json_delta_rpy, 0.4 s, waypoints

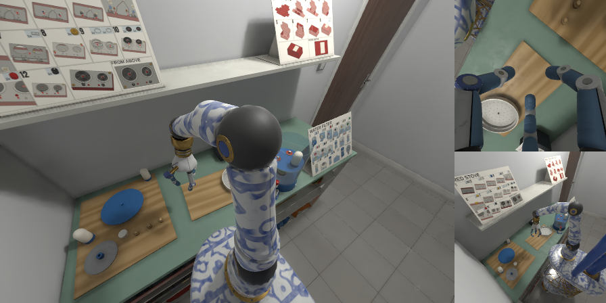R 416 72 1093, -11 16 -98, 99 12 -9, 50, tips 0 -33 146, 28 17 146, -28 16 147. Base. Camera 12 110 1622, 63 -36 -69, -50 -87 0

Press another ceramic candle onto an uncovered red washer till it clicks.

{"arm": {"position": {"x": 31.3, "y": 141.9, "z": -27.5}, "rotation": {"roll": 1.9, "pitch": -0.6, "yaw": -14.3}, "thumb": {"thumb_x": 0.0, "thumb_y": 0.7, "thumb_z": 0.2}, "index": {"index_x": 0.1, "index_y": 0.1, "index_z": -0.1}, "middle": {"middle_x": -0.3, "middle_y": 0.1, "middle_z": 0.1}}, "base": {"forward": -0.2, "left": 0.0, "turn_left": 0.0}}
